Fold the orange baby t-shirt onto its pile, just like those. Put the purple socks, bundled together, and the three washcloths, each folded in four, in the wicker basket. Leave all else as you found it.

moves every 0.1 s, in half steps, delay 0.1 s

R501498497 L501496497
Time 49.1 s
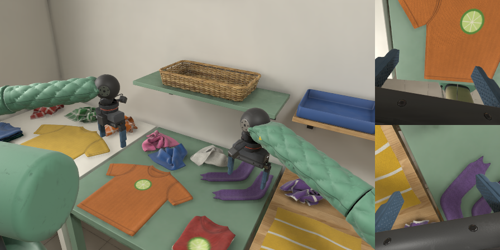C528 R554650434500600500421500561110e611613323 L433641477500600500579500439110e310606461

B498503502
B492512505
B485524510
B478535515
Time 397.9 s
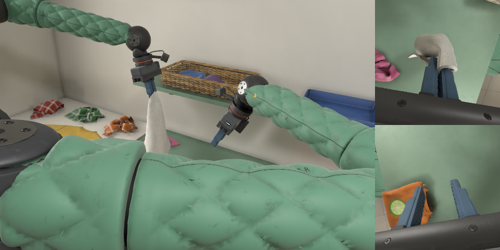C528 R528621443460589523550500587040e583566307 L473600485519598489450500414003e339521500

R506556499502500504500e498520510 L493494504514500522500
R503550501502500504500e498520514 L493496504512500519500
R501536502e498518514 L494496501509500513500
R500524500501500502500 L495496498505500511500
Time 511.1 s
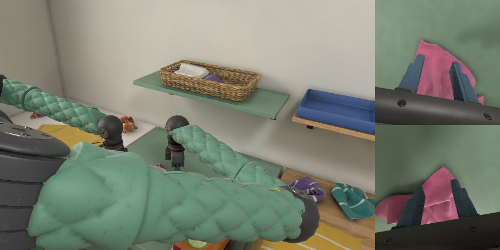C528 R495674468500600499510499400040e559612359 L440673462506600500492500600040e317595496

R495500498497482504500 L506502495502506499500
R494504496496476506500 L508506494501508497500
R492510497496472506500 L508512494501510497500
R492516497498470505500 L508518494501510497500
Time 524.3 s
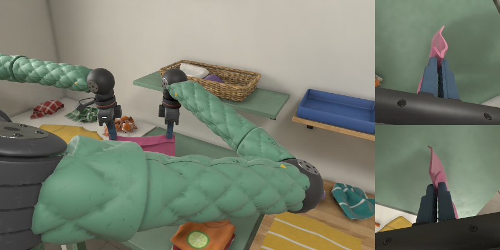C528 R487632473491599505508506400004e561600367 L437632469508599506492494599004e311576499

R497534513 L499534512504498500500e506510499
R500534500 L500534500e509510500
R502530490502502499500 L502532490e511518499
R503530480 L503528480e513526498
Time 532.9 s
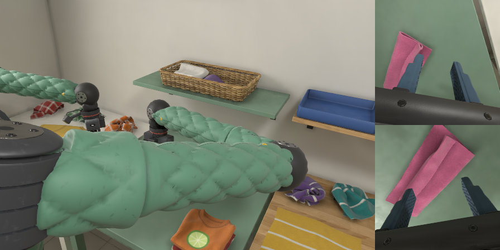C528 R476662469498599488587496452074e557594378 L416649478510599488464515592042e284580488

R482492491508472503503 L471474497506490504503
R479492490508472503500 L471474497506490504500
R480492492508472503503 L471474497507490501500
R480492492507472501500 L470474498507488501500
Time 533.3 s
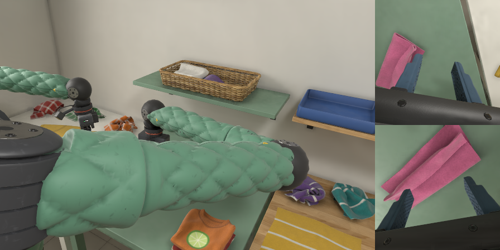C528 R472661468499600493595499468077e557594378 L410645478509599492458511590045e280577487

R480494492507472501500 L469474496505488502503
R478494491507470501500 L469474496505488502500
R480494492506472499504 L469476496505488502500
R481496494506474499500 L470478495505490502500
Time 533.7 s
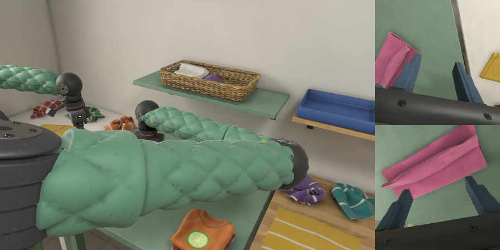C528 R467660467499600499600501492084e557593379 L403639478509600498449506586048e271573482

R483496493506478499500 L475480495504492503500
R487498493504484500500 L479484495504492503500
R493498495503490501500 L487490496503494501500e495488498
R496498497500494500500 L494494496e503494501
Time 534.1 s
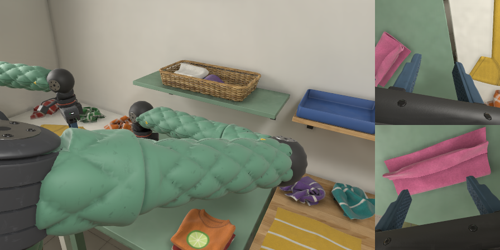C528 R464660466500600502600500507084e557592380 L397636478507600502443503582048e267571480

hold
hold
hold
hold
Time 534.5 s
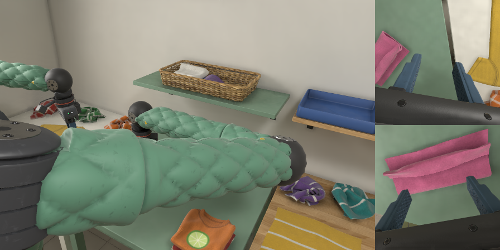C528 R464660466500600502600500508084e556592380 L397636478507600502443503582048e267571480

hold
R502496495 L500496496
L502494495
hold
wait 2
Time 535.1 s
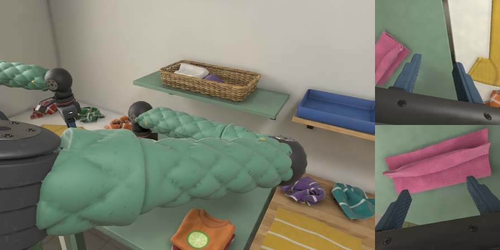C528 R464660466500600502600500508084e557592380 L397636477507600502443503582048e267571480

R502502495 L501498497
R500506491
R501512488500498500500
R501516488
R502522486500498500500
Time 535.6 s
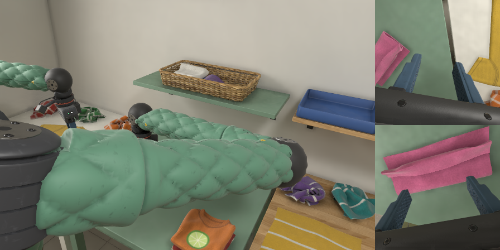C528 R464662464500600502600500509084e557593379 L397636477507600502443503582048e267571480

R502526486500498500500
R502526486500498500500e497510499
R500526487500498500500
R501526488500498500500
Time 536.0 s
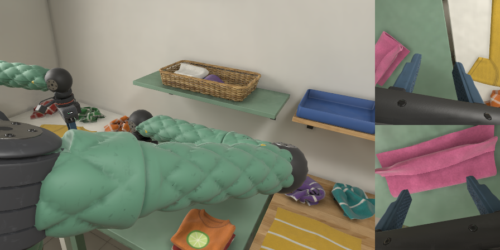C528 R464667462500600501599500510084e557595377 L397636477507600502443503582048e267571480

R501528488498498501500
R501528488
R500526491
R501526493
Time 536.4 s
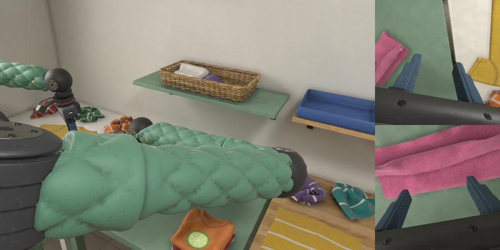C528 R464673460500600500599500512084e557598376 L397636477508600502443503582048e267571480

R501528493500498500500
R501528493
R500528496
R500528496
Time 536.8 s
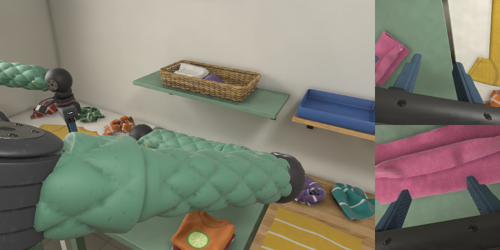C528 R464680459500600500599500512084e556601375 L397636477508600502443503582048e267571480

R501528497
R501524502
R500520509
R498510519
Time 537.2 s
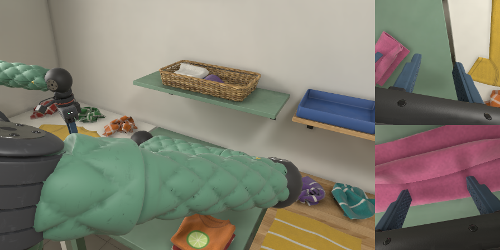C528 R464686459500600500599500512084e555604375 L397636477507600502443503582048e267571480

R498502528
R498496530
R496496531
R499494532
